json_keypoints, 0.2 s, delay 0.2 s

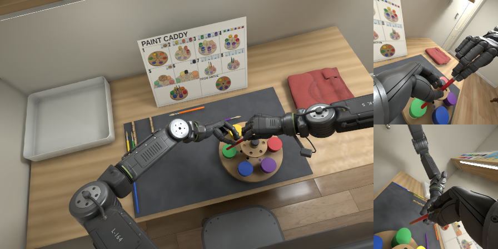R 399 -20 231, 12 44 -89, 31 83 46, 2, tips 13 29 105, 19 43 105, 5 42 106, -9 35 52, -18 34 47. L 415 10 185, -65 -64 -41, -75 63 21, 10, tips 12 -27 105, 20 -49 106, 6 -49 106, -9 -35 49, -18 -34 45. Base. Camera 195 154 894, 40 0 -91, -22 -97 -9
{"right": {"points": [385.3, -73.3, 337.7, 395.8, -28.9, 226.1, 402.6, -10.9, 236.0], "thumb": [12.9, 28.6, 104.6], "index": [19.4, 43.3, 105.1], "middle": [4.8, 42.4, 105.8], "ring": [-8.7, 34.8, 51.5], "little": [-18.0, 33.8, 46.9]}, "left": {"points": [493.7, 86.0, 234.9, 404.2, 19.2, 188.5, 426.6, 0.2, 182.3], "thumb": [12.4, -26.7, 104.5], "index": [20.4, -49.3, 105.5], "middle": [5.6, -49.2, 105.7], "ring": [-8.6, -34.5, 49.4], "little": [-18.2, -34.4, 44.6]}, "base": [0.0, 0.0, 0.000]}

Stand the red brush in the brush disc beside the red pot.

{"right": {"points": [385.8, -72.9, 345.6, 396.0, -30.0, 233.5, 402.7, -13.3, 242.3], "thumb": [12.8, 33.0, 102.9], "index": [18.9, 41.2, 104.3], "middle": [4.8, 40.0, 104.0], "ring": [-8.9, 34.9, 51.2], "little": [-17.7, 33.4, 46.8]}, "left": {"points": [521.2, 108.1, 245.1, 434.2, 45.6, 187.5, 465.7, 22.8, 178.5], "thumb": [12.5, -22.1, 104.5], "index": [20.4, -55.1, 105.5], "middle": [5.6, -55.4, 105.5], "ring": [-8.5, -34.4, 52.8], "little": [-18.2, -33.3, 47.5]}, "base": [0.1, 0.1, 0.000]}
